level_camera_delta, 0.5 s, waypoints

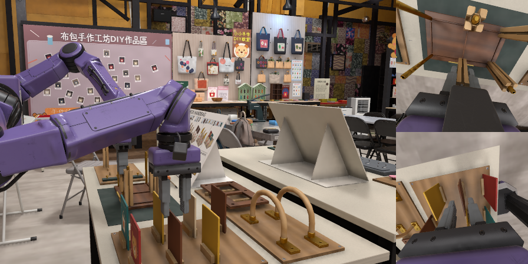R -46 241 640, 0 100 0, -93 0 -36, 30. L -245 268 1051, 1 100 0, 36 0 -93, 27. Base. Camera 363, 0 14 99, 100 0 0

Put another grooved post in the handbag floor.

R500500500 L500517500500500500523 B500500500
